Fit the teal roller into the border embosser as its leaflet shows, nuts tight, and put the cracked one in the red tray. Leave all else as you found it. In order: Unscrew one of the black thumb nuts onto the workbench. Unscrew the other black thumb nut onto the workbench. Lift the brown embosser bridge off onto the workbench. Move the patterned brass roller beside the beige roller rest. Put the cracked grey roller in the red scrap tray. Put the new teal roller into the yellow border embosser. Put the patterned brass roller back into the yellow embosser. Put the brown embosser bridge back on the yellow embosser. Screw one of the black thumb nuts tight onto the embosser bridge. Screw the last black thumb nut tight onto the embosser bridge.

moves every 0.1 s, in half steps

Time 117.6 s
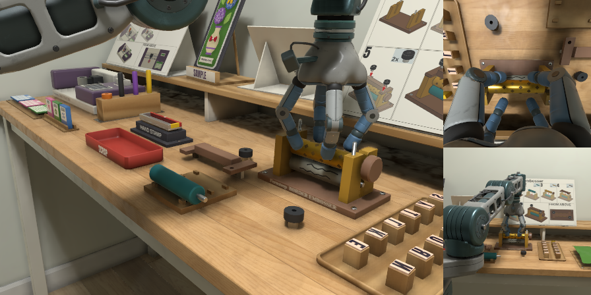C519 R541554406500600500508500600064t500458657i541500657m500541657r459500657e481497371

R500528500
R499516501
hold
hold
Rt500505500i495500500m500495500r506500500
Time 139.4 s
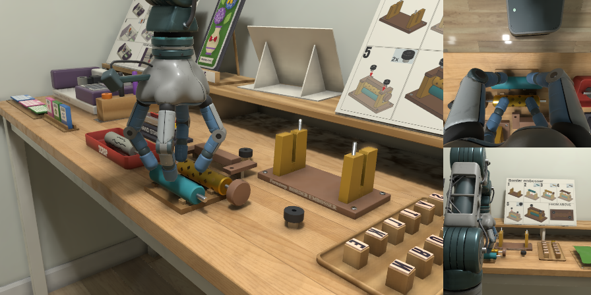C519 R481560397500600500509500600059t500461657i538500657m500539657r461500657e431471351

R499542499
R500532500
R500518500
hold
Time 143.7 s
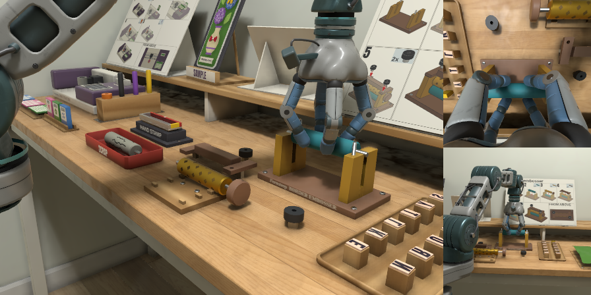C519 R541552406500600500509500600041t500469657i531500657m500530656r470500656e473483381

Ri477497490m502480491r520497491
Ri477497490m502480491r520497491
R500504500i477497490m502480491r520497491
R500520500i477497490m502480491r520497491
R500536500i477497490m502480491r520497491
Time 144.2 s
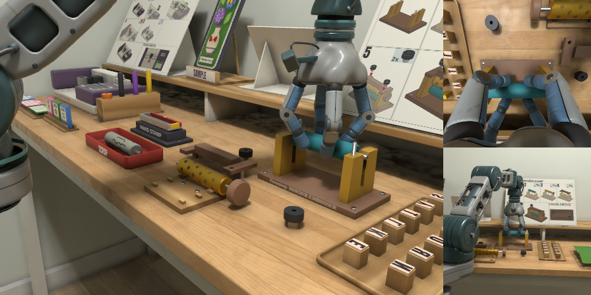C519 R541554406500600500509500600041t500469657i531500657m500530656r470500656e474484381

R500544500i477497490m502480491r520497491
R500544500i477497489m502480491r520497491
R499534501i477497489m502480491r520497491
R499520501t500510497i485498494m501487495r513498495
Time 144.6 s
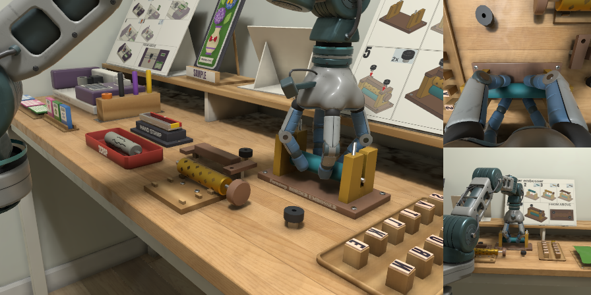C519 R541563406500600500509500600041t500469657i531500657m500530656r470500656e475485381

R500508500t500502499i496499499m500497499r503500499
Rt500498500i502500500m500502500r498500500
Rt500497500i503500500m500503500r497500500
Rt500494500i506500500m500507500r494500500
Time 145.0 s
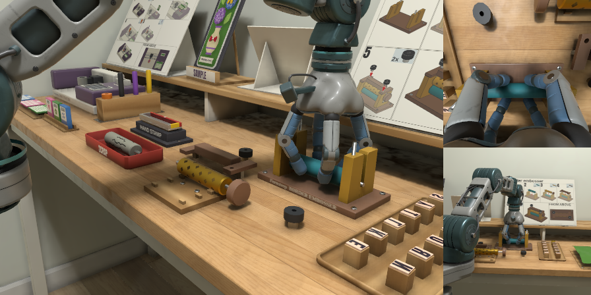C519 R541564406500600500509500600045t500467657i533500657m500531657r469500657e475485381

Rt500492500i508500500m500509500r491500500
hold
Rt500497500i503500500m500504500r496500500
hold
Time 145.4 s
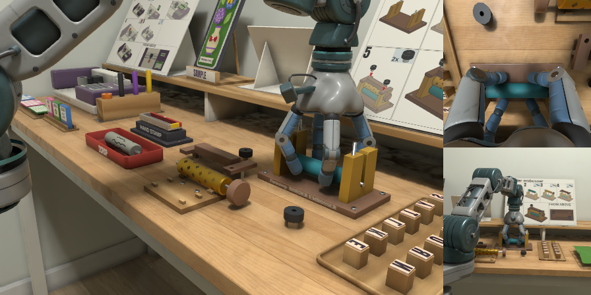C519 R541564406500600500509500600062t500460657i540500657m500540657r460500657e475485381

Rt500501500
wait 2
R500480500
R500456500t500499500
R500428500
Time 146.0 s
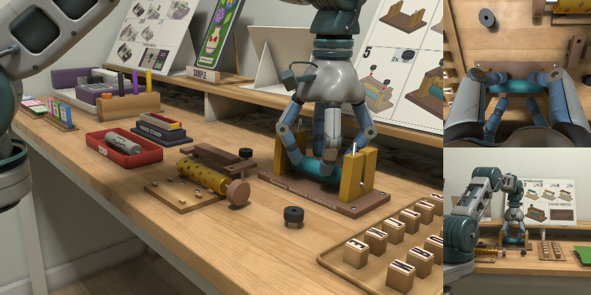C519 R541560406500600500509500600061t500460657i540500657m500540657r460500657e474484381

R500412500
R497414500
R492428500
R466446504
